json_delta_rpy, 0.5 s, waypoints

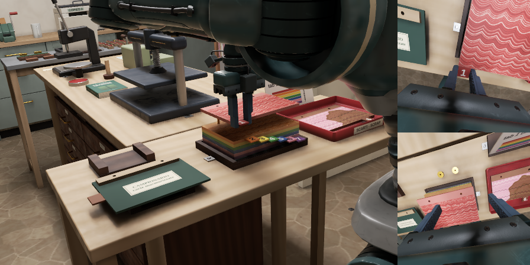R 502 -186 208, 1 -1 -100, -18 -98 0, 110. L 377 -3 118, 0 0 -100, -16 -99 0, 26. Base. Camera -252 615 423, 74 -58 -35, -64 -77 -8

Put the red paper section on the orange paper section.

{"right": {"position": {"x": -0.9, "y": -0.5, "z": -0.6}, "rotation": {"roll": 0.2, "pitch": 0.2, "yaw": 0.9}}, "left": {"position": {"x": 0.0, "y": 0.0, "z": -10.0}, "rotation": {"roll": -0.3, "pitch": -0.1, "yaw": 0.5}, "grip": 0.00}, "base": {"forward": 0.2, "left": 0.2, "turn_left": -0.1}}
